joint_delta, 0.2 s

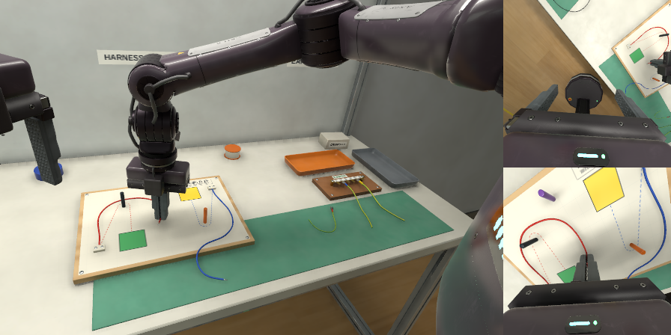R joints 83 41 -105 70 -69 1 8, 556 -292 41, 0 0 -100, -93 -37 0, 2. L joints 114 7 -105 78 -84 26 159, 511 -1 284, 0 0 -100, 0 -100 0, 110. Torso joints 785. Camera 225 116 478, 28 -81 -52, -92 -39 11

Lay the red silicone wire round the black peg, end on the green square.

R474491541537482461688498 L500500500499499501499500
